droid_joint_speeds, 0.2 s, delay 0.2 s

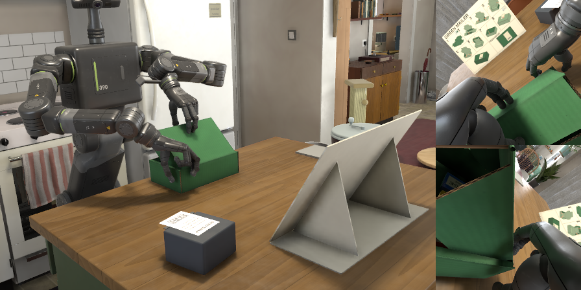R joints 68 34 -71 70 91 -45 -42, 617 -129 60, 23 7 -97, 44 88 17, 51, tips 15 14 124, 23 80 125, 7 79 125, -10 40 66, -22 39 59. L joints 80 17 -78 103 40 -92 77, 500 -14 162, 10 0 -100, -99 4 -10, 53, tips 15 -13 124, 24 -82 125, 6 -82 125, -10 -40 65, -21 -39 58. Torso joints 381. Base. Camera 1609 -944 521, -69 67 -28, 71 71 -4

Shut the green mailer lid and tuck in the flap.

[0.00, -0.01, 0.01, -0.03, 0.03, -0.01, -0.04, 0.48, 0.000, 0.000, 0.000, 0.000, 0.000, 0.000, 0.000, 0.000, 0.000, 0.000, 0.000, 0.000, 0.000, 0.000, 0.000, -0.16, 0.04, -0.36, 0.28, -0.98, -0.02, 0.39, 0.58, 0.003, -0.007, -0.001, 0.000, 0.011, 0.000, 0.000, 0.013, 0.001, 0.000, 0.000, 0.000, 0.000, 0.000, 0.000, 0.001, 0.000, 0.000, 0.00]
